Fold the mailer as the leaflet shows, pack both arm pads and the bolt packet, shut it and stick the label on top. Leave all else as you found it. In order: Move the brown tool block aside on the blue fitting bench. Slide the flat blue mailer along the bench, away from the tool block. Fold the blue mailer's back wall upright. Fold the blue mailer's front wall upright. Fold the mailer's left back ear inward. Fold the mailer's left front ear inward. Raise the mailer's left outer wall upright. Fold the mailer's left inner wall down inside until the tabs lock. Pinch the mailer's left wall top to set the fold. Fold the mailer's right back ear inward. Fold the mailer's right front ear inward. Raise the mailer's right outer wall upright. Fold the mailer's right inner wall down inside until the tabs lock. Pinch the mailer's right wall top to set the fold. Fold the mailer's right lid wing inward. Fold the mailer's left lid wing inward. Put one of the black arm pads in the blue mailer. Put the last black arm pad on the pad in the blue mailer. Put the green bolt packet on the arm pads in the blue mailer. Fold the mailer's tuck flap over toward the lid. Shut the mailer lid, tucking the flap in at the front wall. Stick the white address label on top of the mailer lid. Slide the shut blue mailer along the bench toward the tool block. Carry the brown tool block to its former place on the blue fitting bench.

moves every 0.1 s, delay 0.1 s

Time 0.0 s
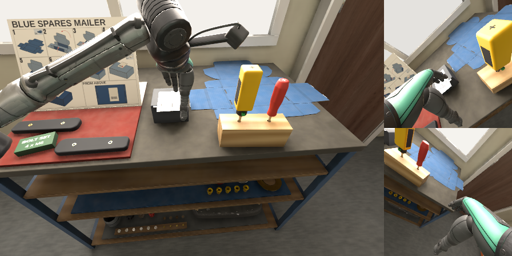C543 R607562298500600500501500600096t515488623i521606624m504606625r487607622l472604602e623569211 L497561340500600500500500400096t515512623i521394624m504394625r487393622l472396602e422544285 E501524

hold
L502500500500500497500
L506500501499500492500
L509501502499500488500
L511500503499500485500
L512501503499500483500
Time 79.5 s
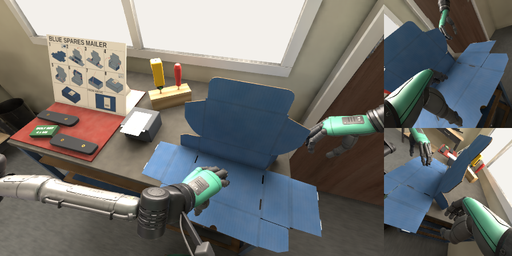C548 R598609322496600492411500547031t515524624i522570626m504570625r487570621l472572609e618573236 L514620295517597515427523435096t515512623i521396625m504394626r488393622l472397603e403571280 E508541

L495493508
hold
hold
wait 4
B499500499
B490501495
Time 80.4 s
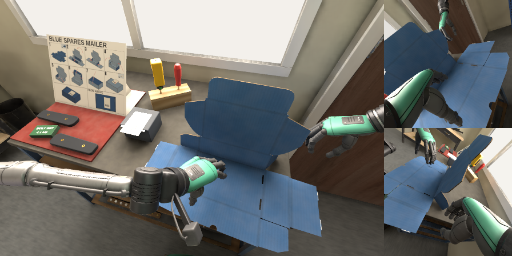C548 R598609323496600492411500547031t515524624i522570626m504570625r487570621l472572609e618573236 L512618299517598512423521439096t515512623i521396625m504394626r488393622l472397603e400564282 E508541

B476502487
L499499497501500500500 B460504479
B449506473
B442507470
B442507469
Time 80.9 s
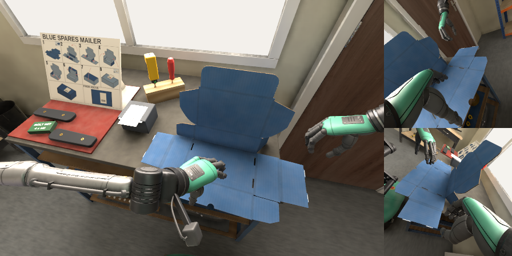C548 R598609323496600492411500547031t515524624i522570626m504570625r487570621l472572609e618573241 L511618299516598513423521439096t515512623i521396625m504394626r488393622l472397603e399564283 E508541

B447506472
B457505477
B472503485
B488501493
hold
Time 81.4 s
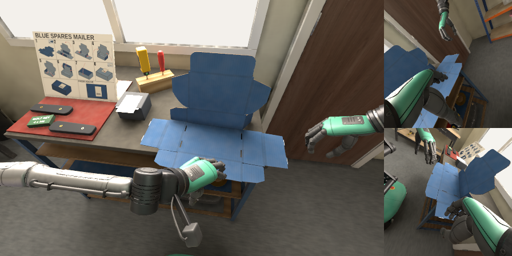C548 R598609323496600493412500547031t515524624i522570626m504570625r487570621l472572609e618574239 L512618299517598514423521439096t515512623i521396625m504394626r488393622l472397603e400565284 E508541

hold
hold
hold
hold
hold
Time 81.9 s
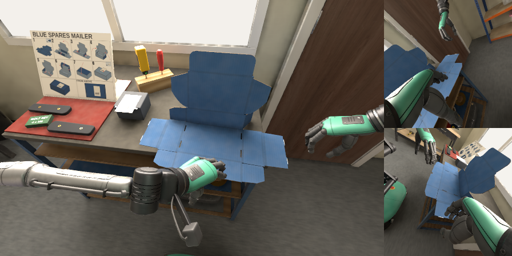C548 R598609323496600492411500547031t515524624i522570626m504570625r487570621l472572609e618573236 L512618299517598513423521439096t515512623i521396625m504394626r488393622l472397603e400565282 E508541

hold
hold
hold
hold
R484500497502503502500t500505500i499494500m500496500r500495500l500495500 L496500512501506502500t500495501i500505500m500505499r500505500l500505503
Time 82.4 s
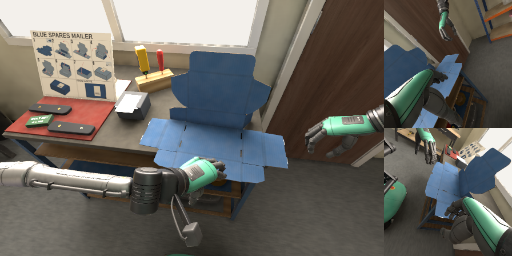C548 R598609323496600492411500547031t515524624i522570626m504570625r487570621l472572609e618573236 L511618299517598513423521439096t515512623i521396625m504394626r488393622l472397603e400565281 E508541

R468501496505507504500 L493500525503512505500t500490501i500510500m500511499r500511500l500508504
R454503494507510505500m500496500 L490499534504516506500t500492501m500511500r500511500l500504502
R448503493508511506500t501506499i500497499m500499500 L490499535504518506500t500494500i501502498m500506500r500504499l500503502
R445503492508512506500t501500500i501500500m500499500 L489499536504518506500t499496500i500500499m500503500r500503500
R444503492509512506500t501503499i500498499 L489499537504518506500t500494500i500502500m500502500
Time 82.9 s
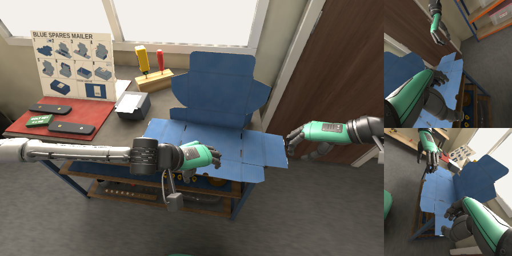C548 R578611321488599503419489558019t515531624i521564625m504565625r487565621l472568609e617577227 L507618312511598515409516461081t515502624i521406625m504406625r488404622l472405607e398556284 E508541

R444503492509512507500t500498500i500501500 L489499537504518506500t500499500i500501500m500501500e508469515
R444503492509512507500 L489499537504518506500
R444503493509512507500t499498501 L489498537504518506500
R444503493509511507500 L489499536504517506500
R446504492510511508500 L490500536504518506500
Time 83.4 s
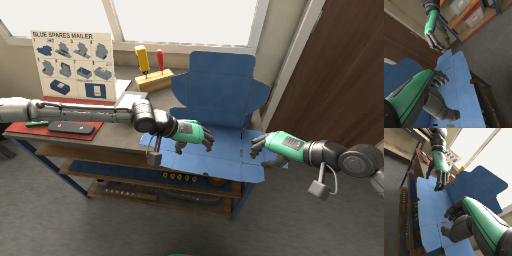C549 R549613318480596522436471571020t515529624i521565625m504565625r487565621l472568609e611586216 L501617332505598519401507492078t515500624i521407625m504407625r488406622l472405607e402541291 E508541

R451506492511510509500 L492502536504518507500
R462510491513508509500 L499508536503516506500
R472514491515506510500 L508514535503513504500
R481517491516504510500 L517519528502508502500
R486518491516502510500 L519519519
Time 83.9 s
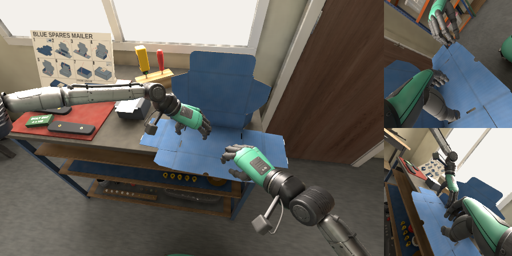C549 R528617314470584545453445570020t515529624i521565625m504565625r487565621l472568609e594597203 L501621351502597524402498519078t515500624i521407625m504407625r488406622l472405607e413546298 E508541

R488518491516501511500 L513513509501501501500e518505507
R490519492516502511500
R492519492516502511500 L500500500
R493519492516501510500
R495519493517501510500
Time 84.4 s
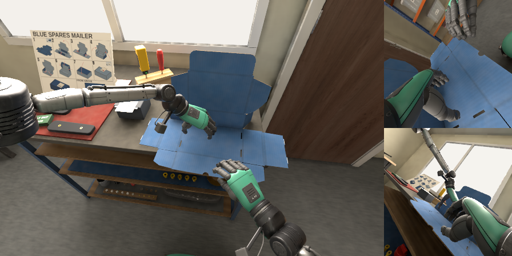C549 R522626311458561567468421552020t515529624i521565625m504565625r487565621l472568609e597594200 L505626354502597524402496521078t515500624i521407625m504407625r488406622l472405607e421549301 E508541

R494519493517501511500
R493519495516500511500e488511521
R494518498515500510500e483514523
R497513509512500507500
R500509519508500505500
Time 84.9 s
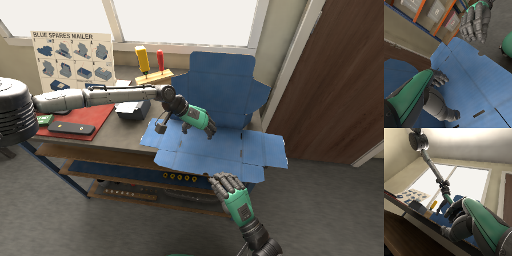C548 R519635309451534580482406529020t515529624i521565625m504565625r487565621l472568609e594599210 L505626354502597525402496520078t515500624i521407625m504407625r488406622l472405607e421549301 E508541

R504503526
R505502524
R504500515
R501499506500500500500
hold
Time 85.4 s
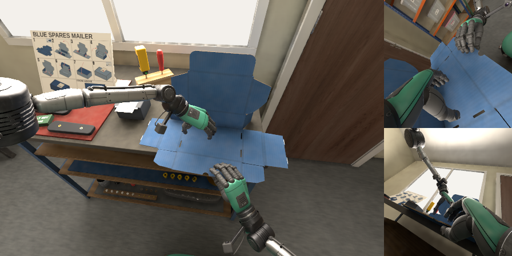C549 R521637319450526582487403522020t515529624i521565625m504565625r487565621l472568609e589602219 L505626354502597524402496520078t515500624i521407625m504407625r488406622l472405607e421549301 E508541

hold
R500500499t500503500i500499500m500498500r500497500l500497500 L500501499
Rt500505500i500496500m500496500r500495500l500495500 L500501497
Rt500505500r500495500l500494500 L500502495500499500500
Rt500505500i500496500m500496500r500495500l501494500 L499502494
Rt500505500i500496500m500496500r500495500l501494500 L499503493500499500500
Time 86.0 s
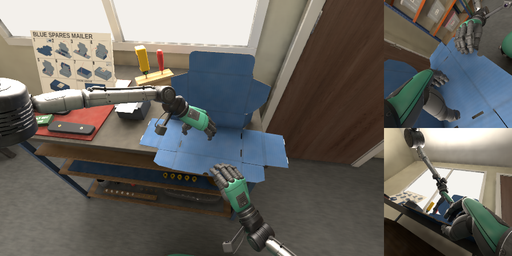C548 R521637319450526583487403522013t515533624i521562625m504562625r487561622l472563609e589602219 L505627353501597525402496520078t515500624i521407625m504407625r488406622l472405607e420549301 E508541

Rt500505500i500496500m500496500r500495500l500494500 L500503493500499500500
Rt500505500i500496500m500496500r500495500l500495500 L500503494
R500500499t500505500i500496500m500496500r500495500l500496500 L500503493500499500500
R500500494t500500499i500496500m500496500r500498500 L499504494
R499500488500499500500t500500499i500495500m500495500r500500499 L499504496
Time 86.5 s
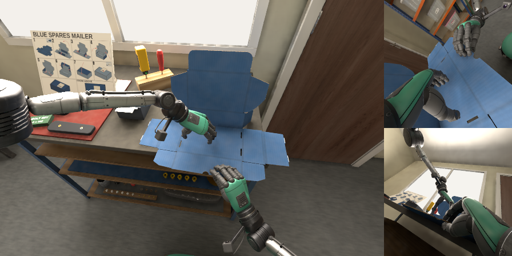C548 R521637319450526583487403522002t515539625i521556625m504556625r487554622l472555609e589602219 L505628350501597525402496518078t515500624i521407625m504407625r488406622l472405607e419549300 E508541

R499499484t500504499i500498500m501500500r500498499l500498500 L500503497
R499499484t502517495i500496498m500499499 L500503498
R500500484500499500500t503529488i499490495m500496497r501497499 L500503499
R499500484t504534483i499485492m500492495r501495498 L500503500
R499500485500499500500t504532484i499484492 L500503500
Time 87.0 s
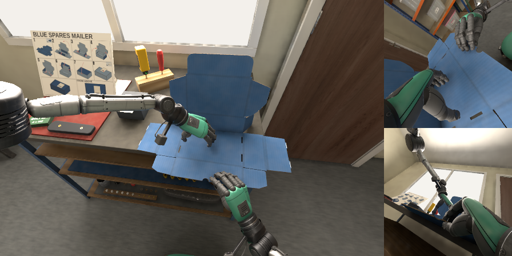C548 R520637312449526582486403522000t515541624i521554625m504555625r487554622l472552609e591601215 L505630348501597525402496518078t515500624i521407625m504407625r488406622l472405607e418550300 E508541

R499499486 L500504500
R500499491i496485493 L500507500
R500500497m501493497r501495498 L500511500
L497513500
L494515501
